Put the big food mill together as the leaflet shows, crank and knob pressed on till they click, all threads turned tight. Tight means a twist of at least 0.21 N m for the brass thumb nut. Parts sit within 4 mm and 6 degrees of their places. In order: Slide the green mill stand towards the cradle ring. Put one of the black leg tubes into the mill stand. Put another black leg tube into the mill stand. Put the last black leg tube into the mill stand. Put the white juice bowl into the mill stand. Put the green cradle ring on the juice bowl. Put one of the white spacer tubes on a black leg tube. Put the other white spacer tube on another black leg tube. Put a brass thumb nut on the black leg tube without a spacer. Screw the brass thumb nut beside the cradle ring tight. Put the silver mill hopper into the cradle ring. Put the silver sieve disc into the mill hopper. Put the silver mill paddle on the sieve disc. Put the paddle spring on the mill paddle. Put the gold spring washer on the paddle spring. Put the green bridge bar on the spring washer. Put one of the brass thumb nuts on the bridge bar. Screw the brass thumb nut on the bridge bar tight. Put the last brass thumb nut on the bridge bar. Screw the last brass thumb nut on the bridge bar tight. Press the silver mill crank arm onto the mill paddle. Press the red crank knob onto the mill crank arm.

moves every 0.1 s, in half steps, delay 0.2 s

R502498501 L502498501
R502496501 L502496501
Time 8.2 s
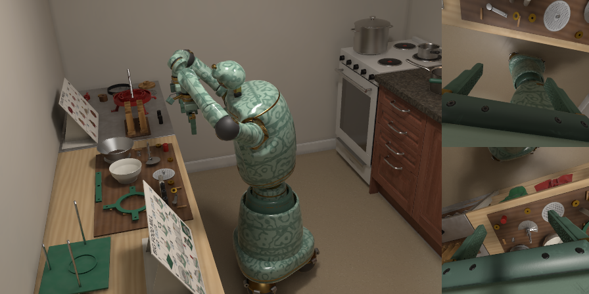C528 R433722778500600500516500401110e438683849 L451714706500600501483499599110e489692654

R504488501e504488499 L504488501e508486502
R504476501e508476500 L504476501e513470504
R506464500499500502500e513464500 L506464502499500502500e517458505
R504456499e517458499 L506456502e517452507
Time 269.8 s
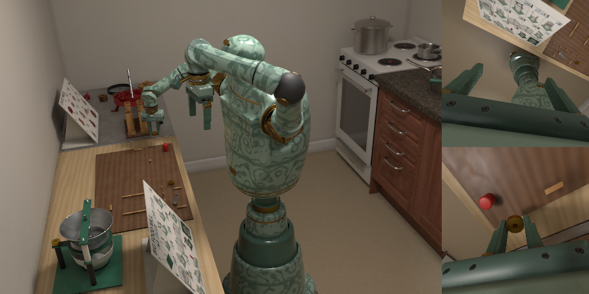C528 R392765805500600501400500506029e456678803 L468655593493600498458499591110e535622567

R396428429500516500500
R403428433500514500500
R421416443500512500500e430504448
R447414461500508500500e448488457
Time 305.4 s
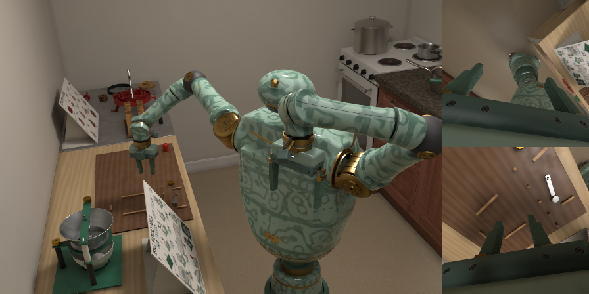C528 R403755686499600501598501478044e461657687 L528655481494600496426499567110e599622483

R556570586502460499500e519554518
R538574560502472499500
R523564536502482501500
R509538517502490501500
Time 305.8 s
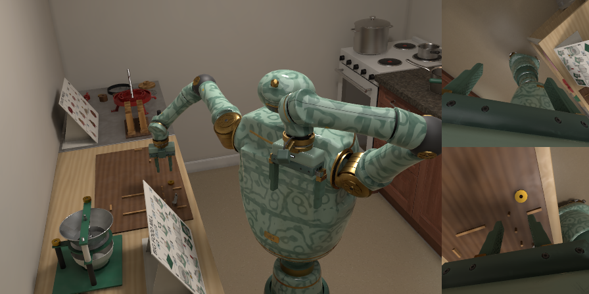C528 R417767708500600501599500514044e469664691 L528655481494600496426499567110e599622483

hold
hold
hold
hold
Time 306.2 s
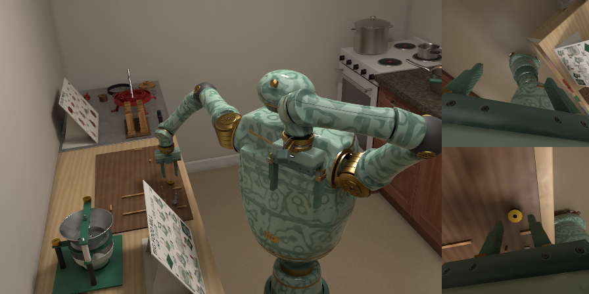C528 R420776713500600501597500523044e469671692 L528655481494600496426499567110e599622483

hold
hold
R498500499
hold
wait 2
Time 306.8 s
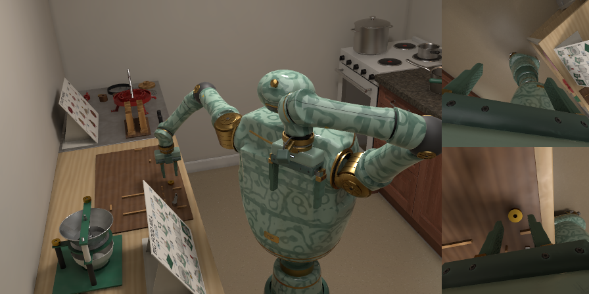C528 R420776713500600502597500523044e468671692 L528655481494600495426499567110e599622483

R502514501
R502530499
R501540498
R501540498
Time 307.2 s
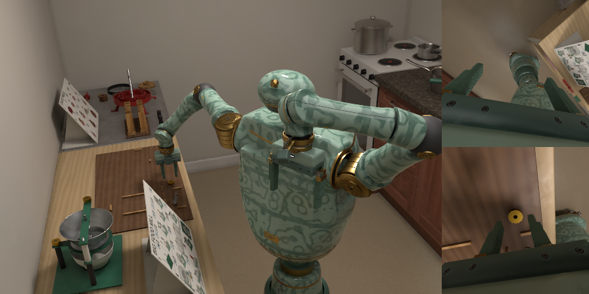C528 R420778713500600502597500522044e468672692 L528655481494600495426499567110e599622483

R500530500
R500518500500500500460
R500508500500500500460
R502502501500500500471
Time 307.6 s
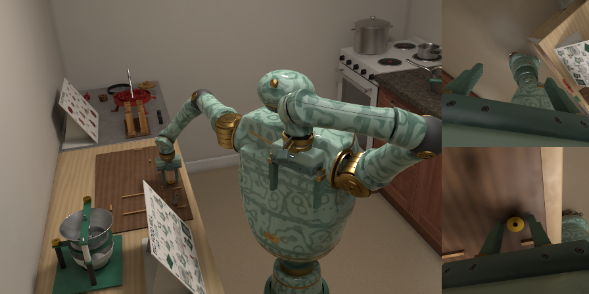C528 R420786713500600502597500523043e466678691 L528655481494600495426499567110e599622483

hold
R502498501
R502476501
R499448498
R498422487500494500500e522442504
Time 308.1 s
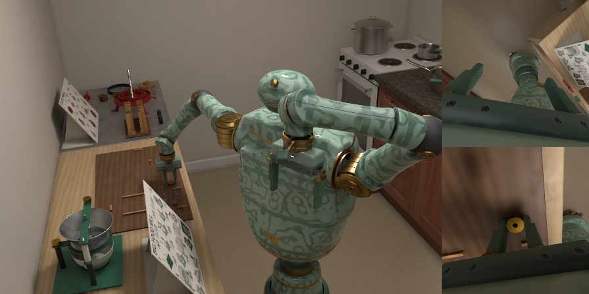C528 R420786713500600502597500523029e465678691 L528655481494600495426499567110e599622483

R492410472500484500500e524438503
R481408444498468499500
R472412419498452499500
R462428390498438499500
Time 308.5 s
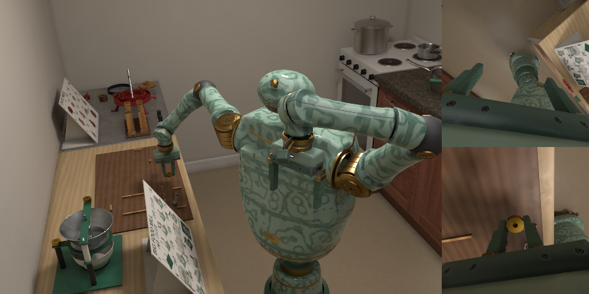C528 R419772710500600502596500527029e469667692 L528655481494600495426499567110e599622483

R457444374500426500500e476464482
R453454365500422500500e468478482
R453454365498422499500e460486480
R455454365498422499500e454494478
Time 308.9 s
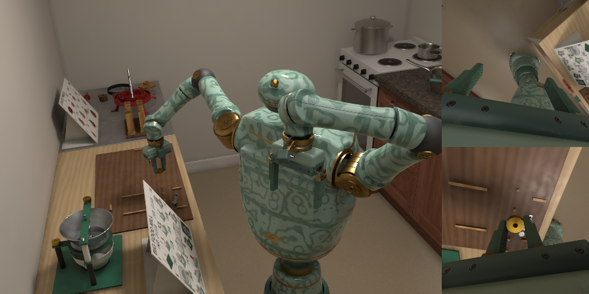C528 R412756689499600502576499565029e468655689 L528655481494600495426499567110e599622483

R455454365498420499500e449502476
R455454365498422499500e442510472
R455454365498422499500e436520468
R453456365500422500500e429534464
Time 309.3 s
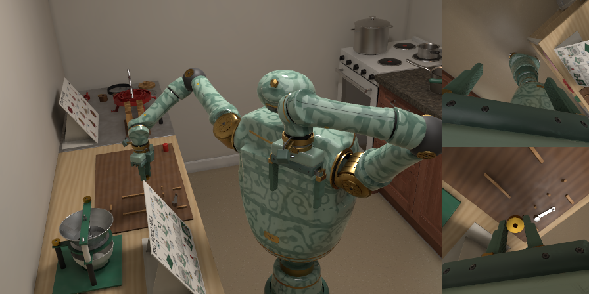C528 R401747660500600501528499596029e458653684 L528655481494600495426499567110e599622483

R453458367499422502500e428548462
R453464365498422501500
R455470365498422499500
R455476367500424500500
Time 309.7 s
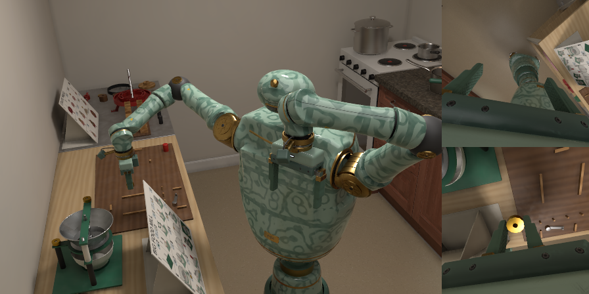C528 R391738632500600501471499596029e443660676 L528655481494600495426499567110e599622483

R454482369499424502500e425632396
R455486367498424501500
R454486363498422501500
R454490361499420502500e451502364
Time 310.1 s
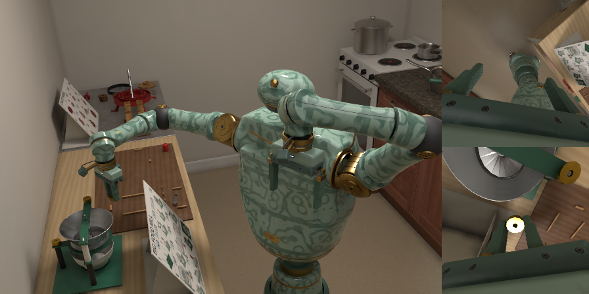C528 R382733604500600501424500565029e427684660 L528655481494600495426499567110e599622483

R455494365501422502500e463472368
R458496385501432504500e476470380
R464502405499444504500
R474506436498460501500
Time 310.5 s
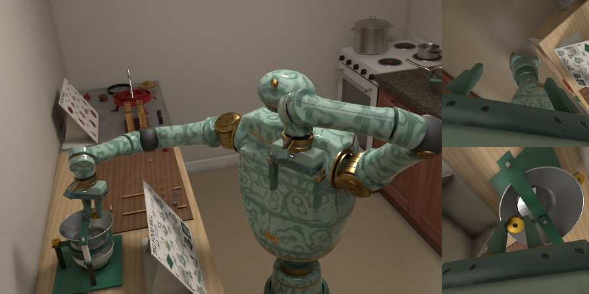C528 R372732575501600501401501514029e416688631 L528655481494600495426499567110e599622483

R484508462499476502500e501488454
R490506484499488504500e501492484
Re500492500
hold
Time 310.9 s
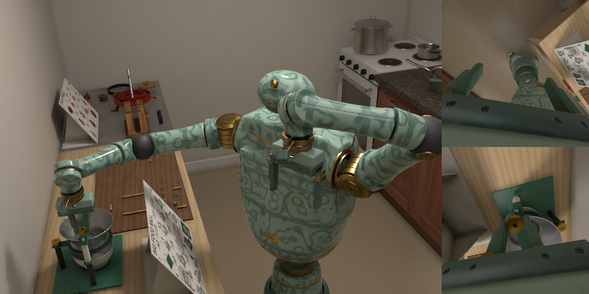C528 R367733560500600502401501483029e415685613 L528655481494600495426499567110e599622483

hold
R501500498
R502504494
R502504494
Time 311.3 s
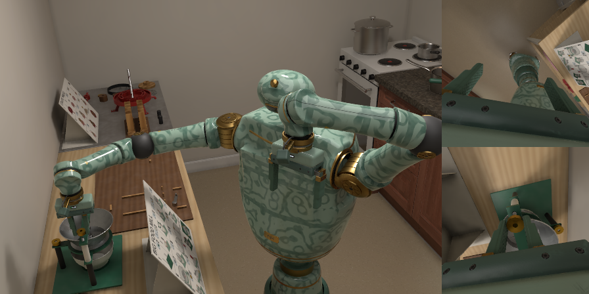C528 R366734559499600501402499481029e414684613 L528655481494600495426499567110e599622483

R501502496
R501502498
R500506500
R502508501
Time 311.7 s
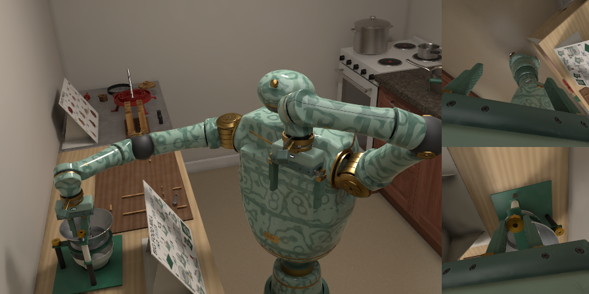C528 R366734558499600501402499481029e415684612 L528655481494600496426499567110e599622483

R502512501
R502512501
R502516501502508499500
R502516501502544499500
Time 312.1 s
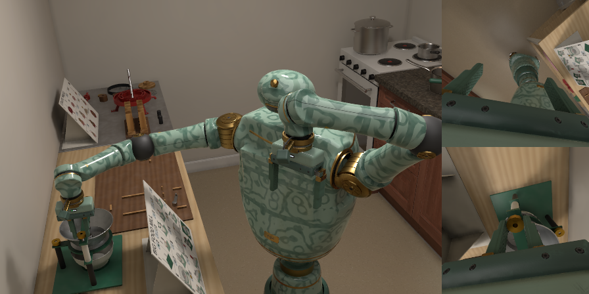C528 R366735558499600501402499481029e415685612 L528655481494600495426499567110e599622483

R502518501501586498500
R500518500501608498500
R498518499501612498500e502510499
R498518499502612501500e500506500
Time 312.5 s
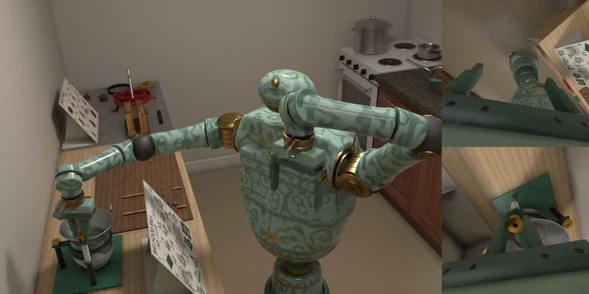C528 R367736558499600501401499512029e415686612 L528655481494600495426499567110e599622483

R498518501502612501500e501508502
R498512501501612498500e501502498
R499502502500612500500
R499502502500612500500
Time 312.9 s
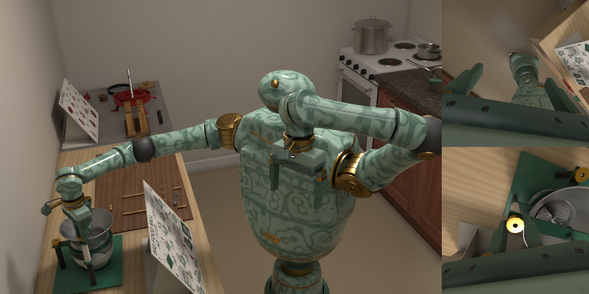C528 R367738557499600501441498581029e415687611 L528655481494600496426499567110e599622483

R499502502500610500500e499500502
R499502502500612500500
R499502502500612500500
R499502502500612500500e499498502
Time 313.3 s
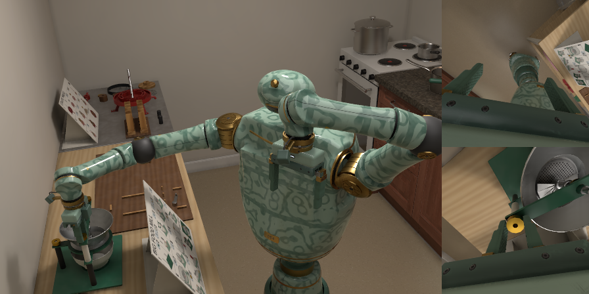C528 R367738557499600501518499598029e415687611 L528655481494600496426499567110e599622483

R499502502502612501500
R499502504502610501500e500496500
R499502504500610500500
R499502504500612500500e499498502
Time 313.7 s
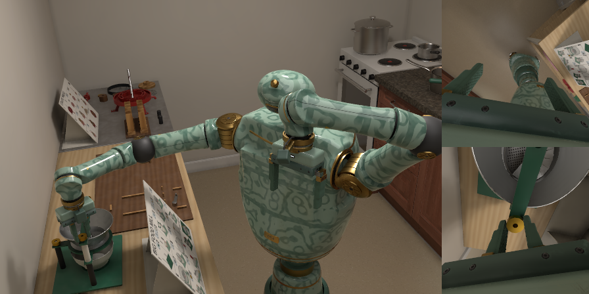C528 R367738557499600501578500563029e415687611 L528655481494600496426499567110e599622483

R499502504500612500500
R499502504500612500500
R499502504502612501500
R499502504502612501500
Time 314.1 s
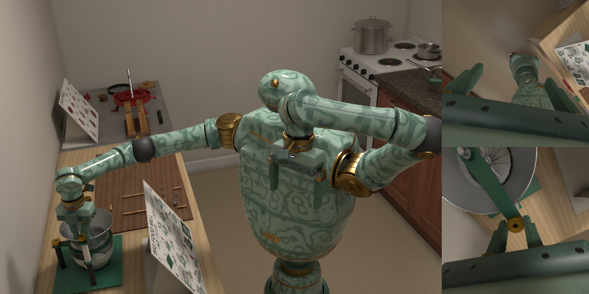C528 R367738557499600501597501476029e415687611 L528655481494600496426499567110e599622483

R499500504500604500500
R499500504500566500500
R499500504500526500500
hold
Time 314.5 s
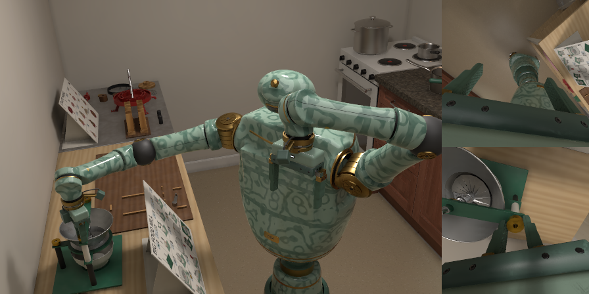C528 R367738557499600501551501414029e415689610 L528655481494600496426499567110e599622483

hold
R499500504500450500510
R499498502500402500508
R499498502500382500500
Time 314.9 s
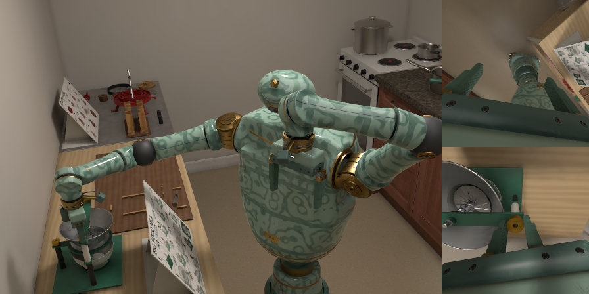C528 R367738557499600501541501409029e415690610 L528655481494600496426499567110e599622483

R499498502500378500500
R499498502500378500500
R499498502500378500500
R501498502500380500500
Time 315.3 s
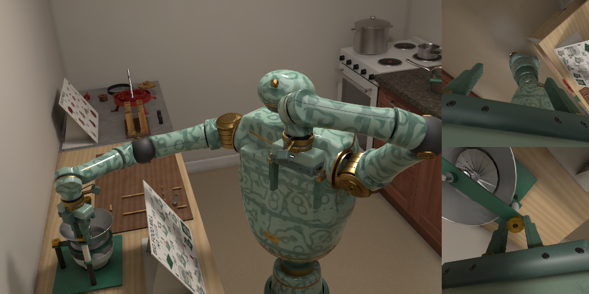C528 R367738557499600501593501463034e415687611 L528655481494600495426499567110e599622483

R502498501500380500500
R502500501500380500500
R500498500500382500500
R500498500500382500500
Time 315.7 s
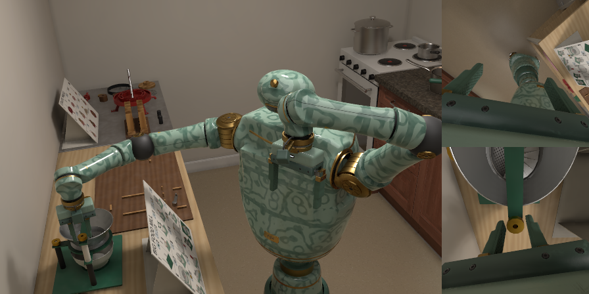C528 R367738558499600501592500539037e415684612 L528655481494600495426499567110e599622483

R500498500500380500500
R502500501500380500500
R500500500500380500500
R500500500501382498500
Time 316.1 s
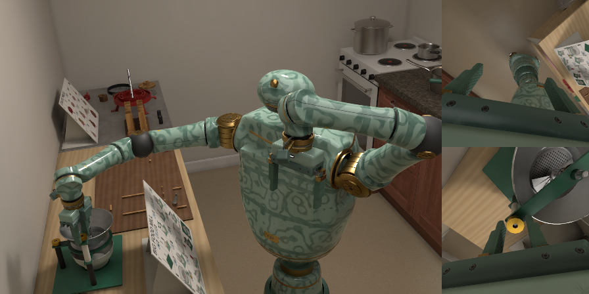C528 R366738558499600501530499596037e414682612 L528655481494600495426499567110e599622483

R500498500501382498500
R502498501498380499500
R501498502498380499500
R501498502500380500500
